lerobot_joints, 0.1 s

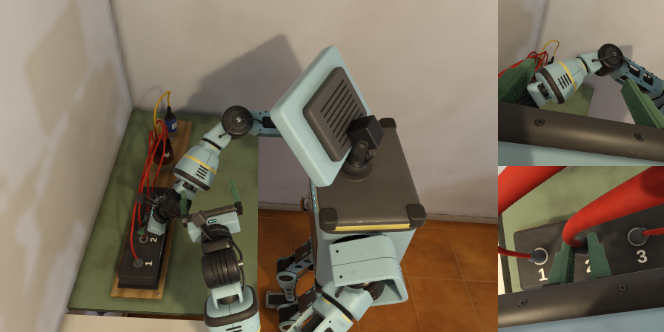R joints 110 -1 -124 68 72 -52 84, 633 9 165, 60 -1 -80, -1 -100 1, 18. L joints 71 45 -24 121 -71 53 0, 405 100 534, 21 -97 -7, -96 -22 19, 110. Torso joints 502. Base. Camera 359 615 1266, -5 -63 -77, -100 -2 9
{"right_j1.pos": 110.5, "right_j2.pos": -1.5, "right_j3.pos": -123.7, "right_j4.pos": 67.7, "right_j5.pos": 71.7, "right_j6.pos": -52.3, "right_j7.pos": 83.9, "right_grip.pos": 16, "left_j1.pos": 71.0, "left_j2.pos": 44.6, "left_j3.pos": -24.3, "left_j4.pos": 120.8, "left_j5.pos": -71.4, "left_j6.pos": 52.7, "left_j7.pos": -0.3, "left_grip.pos": 100, "t1.pos": 501.7, "forward.pos": 0.0, "left.pos": 0.0, "turn_left.pos": 0.0}

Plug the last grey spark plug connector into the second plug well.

{"right_j1.pos": 109.6, "right_j2.pos": -2.3, "right_j3.pos": -125.2, "right_j4.pos": 66.7, "right_j5.pos": 71.0, "right_j6.pos": -51.0, "right_j7.pos": 85.0, "right_grip.pos": 1, "left_j1.pos": 71.2, "left_j2.pos": 44.6, "left_j3.pos": -24.3, "left_j4.pos": 120.9, "left_j5.pos": -71.5, "left_j6.pos": 52.7, "left_j7.pos": -0.1, "left_grip.pos": 100, "t1.pos": 501.4, "forward.pos": 0.0, "left.pos": 0.0, "turn_left.pos": 0.0}
